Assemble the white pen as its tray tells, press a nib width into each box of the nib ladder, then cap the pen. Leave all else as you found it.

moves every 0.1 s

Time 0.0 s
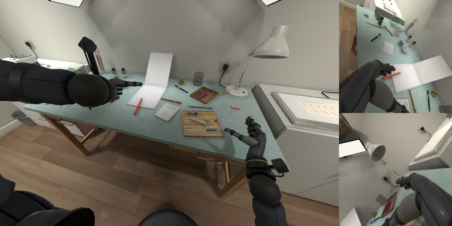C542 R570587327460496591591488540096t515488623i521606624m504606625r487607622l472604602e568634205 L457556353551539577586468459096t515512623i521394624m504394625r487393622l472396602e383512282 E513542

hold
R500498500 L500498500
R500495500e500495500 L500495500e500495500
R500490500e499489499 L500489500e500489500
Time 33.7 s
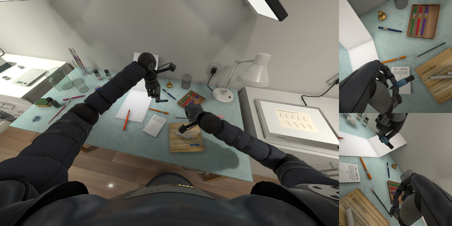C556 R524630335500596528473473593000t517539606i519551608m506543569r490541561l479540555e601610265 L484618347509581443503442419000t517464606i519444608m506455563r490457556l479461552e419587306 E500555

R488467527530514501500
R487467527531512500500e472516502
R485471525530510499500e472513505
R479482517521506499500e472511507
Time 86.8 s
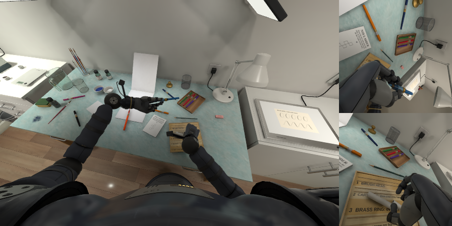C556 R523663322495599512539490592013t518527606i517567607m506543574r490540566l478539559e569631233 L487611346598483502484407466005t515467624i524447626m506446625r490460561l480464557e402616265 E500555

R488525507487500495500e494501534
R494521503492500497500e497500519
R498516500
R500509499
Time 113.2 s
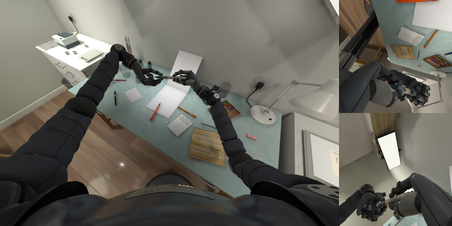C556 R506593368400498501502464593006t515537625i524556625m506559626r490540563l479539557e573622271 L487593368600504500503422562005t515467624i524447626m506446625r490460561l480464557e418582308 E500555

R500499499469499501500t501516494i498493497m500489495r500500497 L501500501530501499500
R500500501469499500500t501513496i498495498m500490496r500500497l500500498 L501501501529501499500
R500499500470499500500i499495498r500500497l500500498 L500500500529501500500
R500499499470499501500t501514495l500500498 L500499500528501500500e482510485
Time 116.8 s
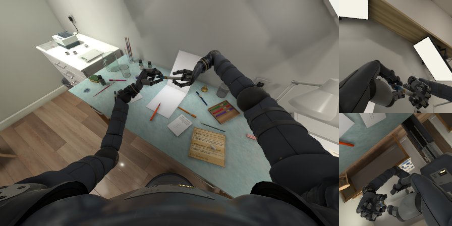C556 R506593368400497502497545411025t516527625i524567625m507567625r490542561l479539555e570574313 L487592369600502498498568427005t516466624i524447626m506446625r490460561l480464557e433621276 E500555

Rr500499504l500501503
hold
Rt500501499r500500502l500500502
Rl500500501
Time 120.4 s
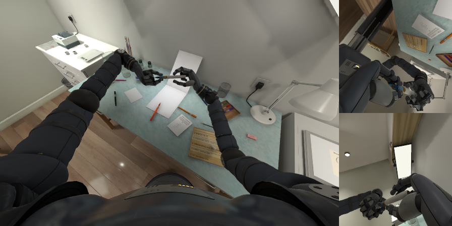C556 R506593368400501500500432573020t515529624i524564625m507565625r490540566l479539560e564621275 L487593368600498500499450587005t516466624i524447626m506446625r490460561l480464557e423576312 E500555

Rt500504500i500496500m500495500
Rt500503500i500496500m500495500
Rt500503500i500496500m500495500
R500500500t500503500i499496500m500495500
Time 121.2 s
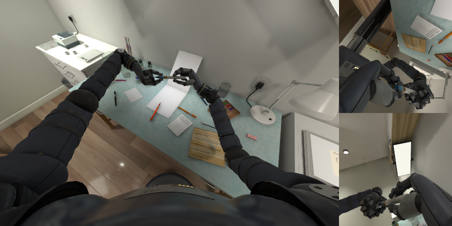C556 R506592368400503499497438578010t515532624i524554626m507560626r490540566l479539560e569621274 L487593368600498500499444583005t516466624i524447626m506446625r490460561l480464557e421576311 E500555

R500499499463501499500t501508498i499498498m499495498r500500499l500501499e551487496 L500500499537498500500e464509484
R500498498466501500500t501512497i499497498m499493497r500500497l501500497 L500499499535499500500
R500498499469501500500t502515495i499495498m499491496l501500497 L500499499531499500500
R500500501469501500500t501514495i499495498m500490496r500500497l501500497e555455519 L500500500529499500500
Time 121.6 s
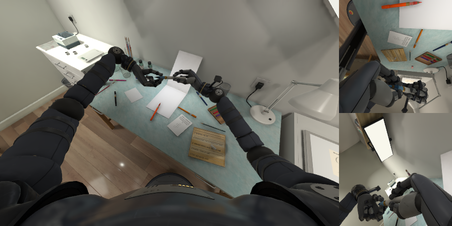C556 R506592368400503499498483599004t516537623i523552624m506560625r490540564l479539557e590612276 L487593368600498501498410544005t516467624i524447626m506446625r490460561l480464557e408580305 E500555

R500500501470501500500r500500497l501500497 L500500501528499500500
R501500499471501500500t500510497i499497499r500500497 L500500500528499500500
R500499499471501500500t499508498i499498500m499491497r500500497l500500498 L499500500528499500500
R500500499467501499500t499507498i499499500r500500497l500500498 L499500500531498500500
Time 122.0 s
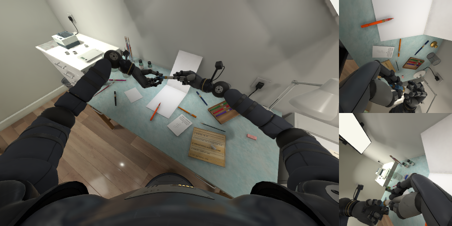C556 R506592368400503499500526597004t516536624i523552624m507559626r491540560l479539554e606591284 L487593368600498501498400503005t516467624i524447626m506446625r490460561l480464557e400584299 E500555

R500500500458501499500l500500498 L499500500539498500500l500500501
R500500501451502499500t499509497m499492496r500501498l500501498 L500500500546498500500m500506497e481517473
R499499501449502499500t500512496i500496499m500490496 L500500501549498500500
R499499500449501500500t500513495r499501498 L499500501550498500500
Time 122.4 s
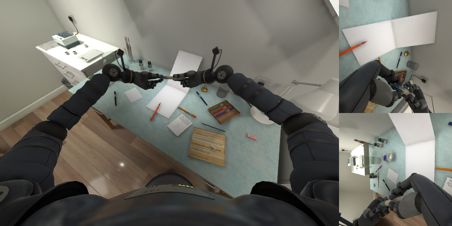C556 R506592368400503500502580559004t515536624i523552624m506559626r491541558l479540552e606580292 L487593368600497502499418442005t516466624i524447626m506446625r490460561l480464557e393592288 E500555

R500500500449501500500t500515495i499495498m500489495r499501499l500501499 L500500500550498500500
R500499500452501499500i499496498 L500500500547498500500
R500499500460500499500r500502499l500501499 L500500500539498500500
R500499500467500500500i499497499 L500501501532498500500
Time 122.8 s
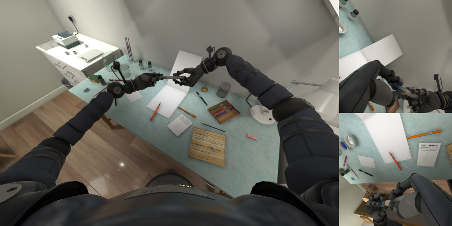C556 R506592368400503500503600500003t515536624i523550624m507559626r490542557l478541551e597574302 L487593368600497501500467406005t516466624i524447626m506446625r490460561l480464557e395603278 E500555

R500500500470501500500t499512496i500499499 L501500501530499500500e533536483
R500500500470501499500t499509497i500499500m499490496 L501500501530499500500
R500500500469500499500i500499500 L500501500531499500500
R500500500469500500500e474491514 L500501500532499500500
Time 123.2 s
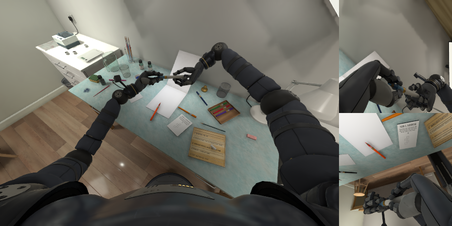C556 R506591368400503500503590456004t515536624i523551624m507559626r490543556l478541551e587572308 L487592369600496501502511401005t516466624i525447626m506446625r490460561l480464557e412618272 E500555

R499500500466501500500 L500501500535498500500
R500500501461502500500 L500500500539498501500
R500500500465501500500 L500500500535498501500
R500500500481500500500t499511496i499498499m498489495 L500499500521499500500
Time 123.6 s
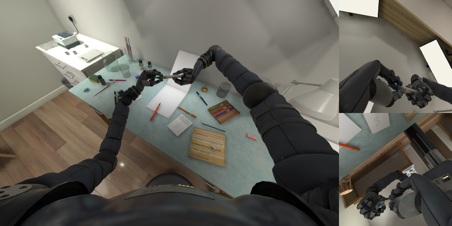C556 R506592368400503499502550413004t515536624i523551624m507559626r490543556l478541551e572569314 L487593369600495501504563423005t516466624i525447626m506446625r490460561l480464557e433623273 E500555

Rt499512496
R500499499500500500500t500513496i499497499m499488495
L501500499
R501500500t499512496
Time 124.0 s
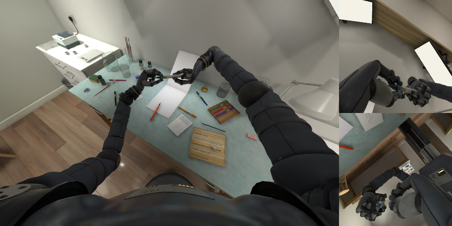C556 R506591368400503499502546411003t515536624i523551624m507559626r490543556l478541551e569569315 L487592369600495501505568427005t516466624i524447626m506446625r490460561l480464557e435622275 E500555

Rt499510497i500498499m499489495
L500501500
L501501500
Ri500499500 L501501500500500501500
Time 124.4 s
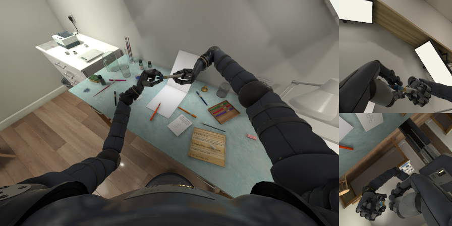C556 R506592368400503499502546411004t515536624i523550624m506559626r490543556l478541551e570569314 L487593369600495501504568427005t516466624i524447626m506446625r490460561l480464557e435622274 E500555

L500500500
hold
Rt499509497m500491496
Rt499504499i500499500m500496499
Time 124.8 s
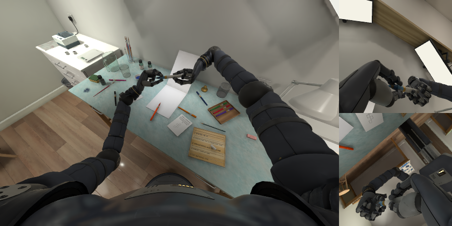C556 R506592368400503499502546411004t515536624i524551625m506559626r490543556l478541551e570569314 L487593369600495501504568427005t516466624i525447626m506446625r490460561l480464557e435622274 E500555

Rt500499500i500501500m500501500
Rt500498500i500502500m499502500
Rt500497500i500504500m500503500
Rt500496500i500504500m500503500
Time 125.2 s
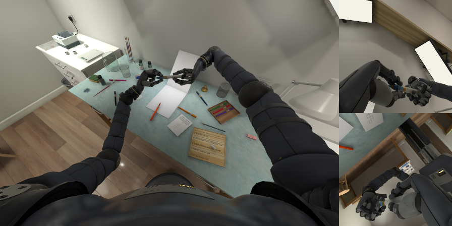C556 R506592368400503499502546411008t515534624i524552625m506561627r490543556l478541551e570569314 L487593369600495501504568427005t516466624i525447626m506446625r490460561l480464557e435622274 E500555

Rt500493500i501513500m500506499r500498503l500500502
Rt500495500i501515500r500497504l500499503
Ri500514500m500502499r500498506l501498506
Ri499506500l500499504
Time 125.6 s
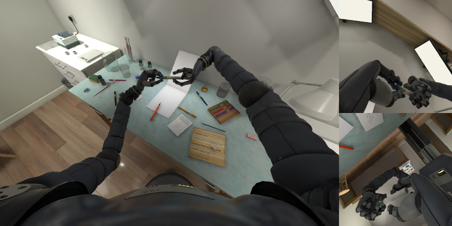C556 R506591368400503499502546411025t515528624i525568625m506567626r490540560l478540554e570569314 L487593369600496501504568427004t516466624i524447626m506446625r490460561l480464557e435622274 E500555

Ri499499500r500500502
Rr500500502l500500502
Ri500497500r500500502
Ri500498501r500500502
R500500500501500500500r500500502l501500502 L500500499499500500500
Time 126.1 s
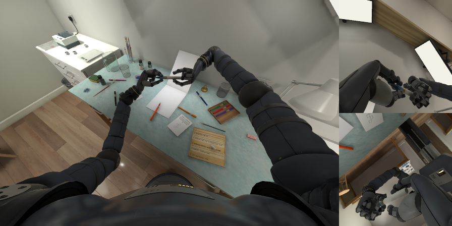C556 R506591368400503499502546411024t515527624i524567625m506567626r490540564l478540558e570569314 L487593369600496501504568427004t516466624i524447626m506446625r490460561l480464557e435622274 E500555

R500501501514499501500r500500502 L500499500486502500500e479499495
R500501501532497502500 L500500501468504501500
R500501501541496503500 L500500500460505501500
R500500501541496503500 L500499499460504501500
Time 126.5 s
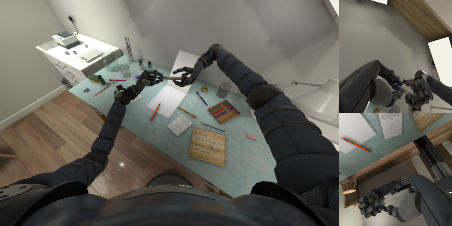C556 R506592369400501496503576435024t515527624i524566626m506567626r490540566l479540559e579571311 L487593369600497498499536407005t516466624i524447626m506446625r490460561l480464557e420620273 E500555

R500500501539496502500 L500498500461504501500e438466513
R500500501539497502500e531505485 L500499501461504500500
R500500502539498503500 L499500501461503500500
R501500501540498504500 L499500500459503501500
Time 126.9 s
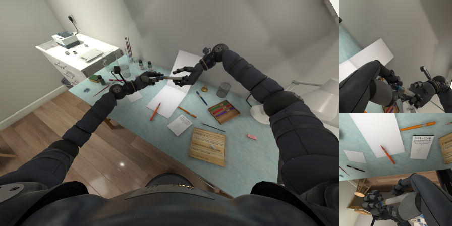C556 R506592369400501492502599488024t515527624i524566626m506567626r490540566l479540559e592573305 L488593369600496494493480402005t516466624i525447626m506446625r490460561l480464557e397604280 E500555

R501499500545498504500 L499500500454504501500
R501500500549498504500 L499501501450504501500m500506497
R501500500550499504500e521520475 L500501501449503502500
R500499500550499504500 L500500500449503502500
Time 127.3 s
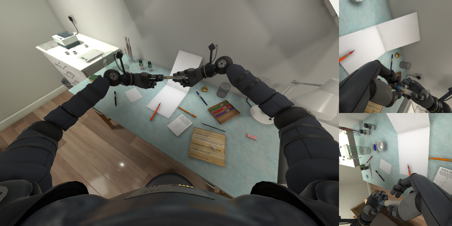C556 R506592369401503490496583556024t515527624i524566626m506567626r490540566l479540559e602581295 L487593369600493493490421439005t515466624i525447626m506446625r490460561l480464557e392587290 E500555

R500499499551500504500 L500500499450503502500
R500500499549501504500 L501500499452503501500e519479526
R500500499542501504500 L501499499458502501500
R499501499537501504500 L500499499464502501500
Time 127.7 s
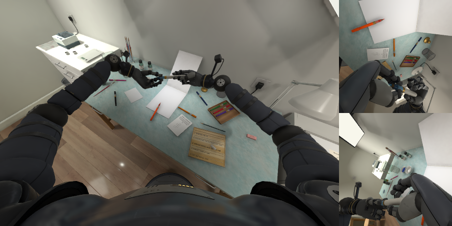C556 R506592369400504492493527596024t515527624i524566626m506567626r490540566l479540559e602595285 L487593369600491495491400504005t515466624i525447626m506446625r490460561l480464557e399578301 E500555

R499502499535501504500 L500500499466502501500
R500502499535502503500 L500499499466501501500
R500501499535502503500 L500499499466501501500
R500502499536502503500 L500500499464501501500
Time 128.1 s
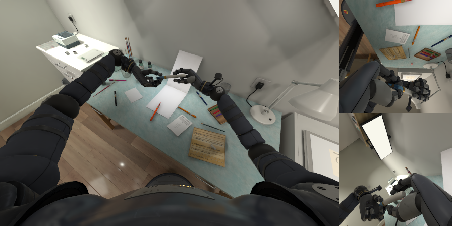C556 R506592369400503496495475597024t515527624i524566626m506567626r490540566l479540559e585615276 L487593369600491498493415553005t515466624i525447626m506446625r490460561l480464557e409575307 E500555

R499502498539502503500 L500500500462501501500
R499502498538503503500 L500500499464501501500
R500502499525502503500 L501499499477501501500
R500500499
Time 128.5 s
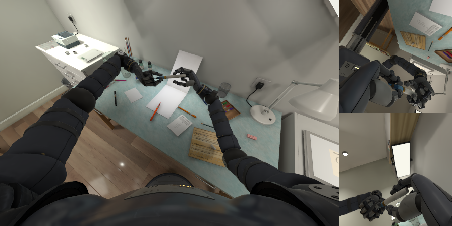C556 R506593368400500500500433574024t515527624i524566626m506567626r490540566l479540559e565621274 L487593368600493501496449586005t515466624i525447626m506446625r490460561l480464557e422574312 E500555

hold
hold
hold
L499501501
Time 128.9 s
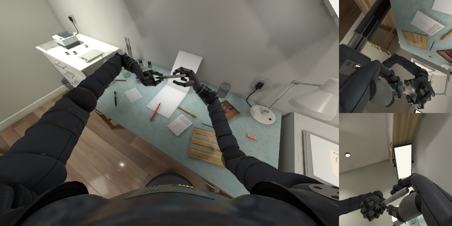C556 R506593368400500500500432573024t515527624i524566626m506567626r490540566l479540559e564621275 L487593368600493501496450586005t515466624i525447626m506446625r490460561l480464557e422574313 E500555

R500498501500500497500t500505500i500494500m500494500
R501495501500499493500
R502495500500498493500i500493499m500494499
Rt500504500i500493499m500494499
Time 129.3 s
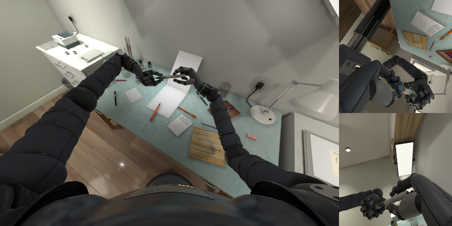C556 R507592368400507499494432573014t516532624i524560626m506561626r490540566l479540559e568620277 L487593368600493501496450586005t515466624i525447626m506446625r490460561l480464557e422573313 E500555

R500499500t499504500i500494500m500494500
Rt499504500m500495500
Rt500503499i500499499m500499499
Rt501510497i499497498m500497497r500500498l500500498
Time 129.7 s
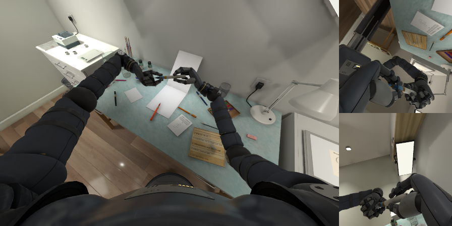C556 R507592368400507498494432573008t515533625i524556626m506557626r490540566l479540559e568620277 L487593368600493501496450586005t515466624i525447626m506446625r490460561l480464557e422573313 E500555

R500500499492501499500t502516494i498494497m499494496r500500497e513499497 L501500500508499500500
R500500500476502499500t501516494i498493497m499492496r500500497l500500497e535495494 L500500500524497500500
R500499499465502499500i498492497m500491496r500500497 L500499499535497500500e459503484
R499498498465503499500r500500497l501501498 L499498498535497501500
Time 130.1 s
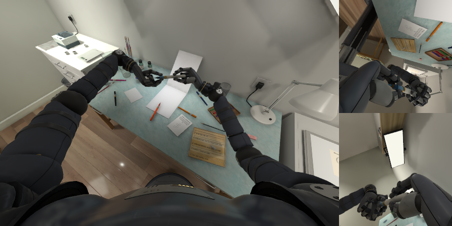C556 R506592368400508498494457590005t515536624i523556625m506558625r490540563l479540557e581617275 L487593368600493501494427568005t515466624i525447626m506446625r490460561l480464557e412575309 E500555

R500499499468503499500t502514495r500500497l501501498 L500499499531498501500
R500500500471502500500m499491496r500500497l501501498 L500501500528498501500
R500500500472502500500 L501500501527498500500
R500499499471502500500r500501497l500500498e536447520 L500500501527498500500
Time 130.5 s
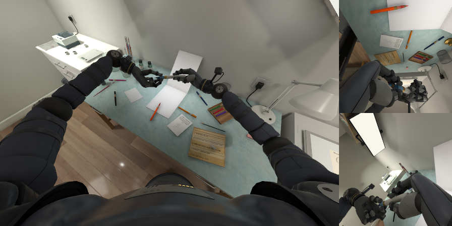C556 R506591368400508498498499600006t515536624i523555625m506558625r490540559l479541554e601601281 L487593368600493501493405530005t515466624i525447626m506446625r490460561l480464557e401576303 E500555

R500499499471502500500 L500499500527497500500
R500500500471502499500l500500498 L500500499527497501500
R500500500468502499500 L499500500530497501500
R500499500459503499500r499501499l500501499 L499500501539497501500
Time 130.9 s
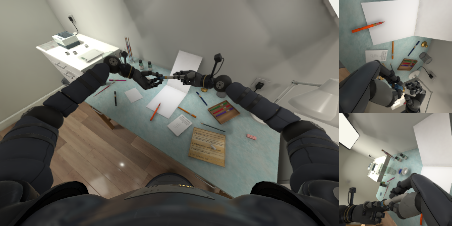C556 R506591368400508498501536593006t515536624i523555625m506558625r490541557l479541552e608585288 L487593368600493502494400494005t515466624i525447626m506446625r490460561l480464557e394580297 E500555

R500500500450504499500 L500501500548496501500e481515475
R499499500447504499500 L499500500552496500500
R499499500449504499500r500501499l500500499 L499499500550496500500
R500499501456503499500 L499500500543496501500
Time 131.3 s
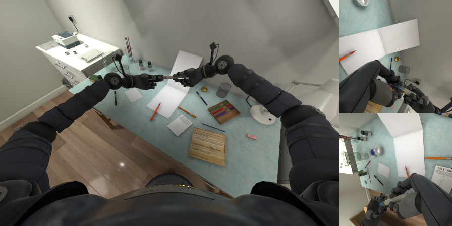C556 R506591368400507499506592538006t515536624i523555625m506558625r490542556l478542551e603576297 L487593369600493502497435424005t515466624i525447626m506446625r490460561l480464557e388588286 E500555

R500499501462502499500e481484520 L501500500537497501500
R500499500465502499500 L501500500534497500500
R500499500467502499500 L501500500532497500500
R500500500469502499500 L500501500531497500500
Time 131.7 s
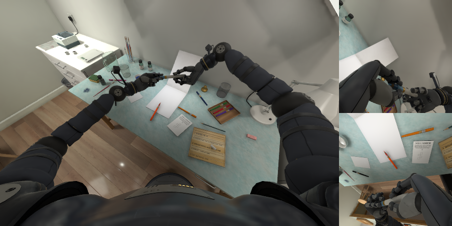C556 R506591369400507499507599485005t515536624i523555625m506558625r490542556l478542551e594571305 L487593368600493502501482402005t515466624i525447626m506446625r490460561l480464557e394602278 E500555

R500500500469502499500 L500501501530498500500
R500501500468502499500 L500501500532498501500
R500501500465502500500e471492514 L500501500535497501500
R500500500465503500500 L500501500536497500500
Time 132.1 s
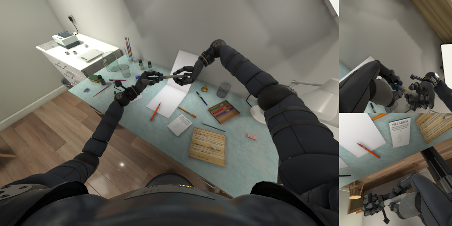C556 R506591368400507498507580440005t513536624i523554624m506558625r490542556l478542551e583568311 L487593369600492502504528404004t518466624i525446626m506448624r490460561l480464557e419621270 E500555

R500499501476502499500 L500500499525498500500
Rt506515495i499495498m500489495r500501500 L500500499511498500500
hold
L500499499
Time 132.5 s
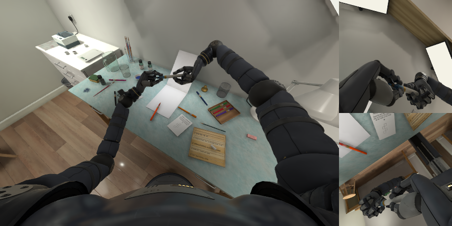C556 R506591369400508498506565424005t513536624i523554624m507559625r490543556l478542551e577567313 L487593369600491503507549413003t521465623i525445627m506448624r490460561l480464557e429624270 E500555

hold
hold
hold
R501500500 L500499500
